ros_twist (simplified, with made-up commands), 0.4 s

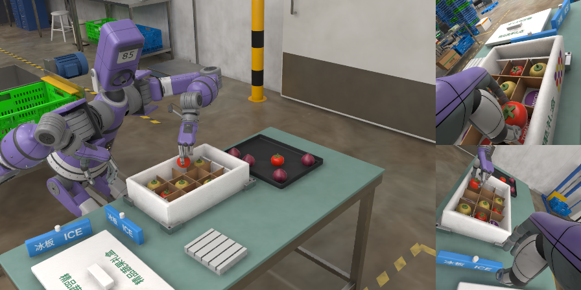R 359 -391 233, 0 1 -100, 62 78 0, 32, tips 15 23 124, 21 70 126, 4 70 126, -13 70 122. L 398 7 107, -7 -5 -100, -42 91 -1, 25, tips 15 -20 125, 15 -74 125, 7 -45 63, -10 -43 55. Base. Camera 1194 -1212 905, -42 79 -46, 89 45 -4

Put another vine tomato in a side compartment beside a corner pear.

right_twist: {linear: {x: 0.000, y: 0.000, z: 0.000}, angular: {x: 0.00, y: 0.00, z: 0.00}}
right_gripper: {position: 0.032}
right_thumb: {thumb_x: 0.000, thumb_y: 0.000, thumb_z: 0.000}
right_index: {index_x: 0.000, index_y: 0.000, index_z: 0.000}
right_middle: {middle_x: 0.000, middle_y: 0.000, middle_z: 0.000}
right_ring: {ring_x: 0.000, ring_y: 0.000, ring_z: 0.000}
left_twist: {linear: {x: 0.004, y: -0.003, z: -0.086}, angular: {x: -0.02, y: 0.00, z: 0.00}}
left_gripper: {position: 0.010}
left_thumb: {thumb_x: 0.000, thumb_y: 0.000, thumb_z: 0.000}
left_index: {index_x: 0.000, index_y: 0.000, index_z: 0.000}
left_middle: {middle_x: 0.000, middle_y: 0.000, middle_z: 0.000}
left_ring: {ring_x: 0.000, ring_y: 0.000, ring_z: 0.000}
cmd_vel: {linear: {x: 0.000, y: 0.000}, angular: {z: 0.000}}
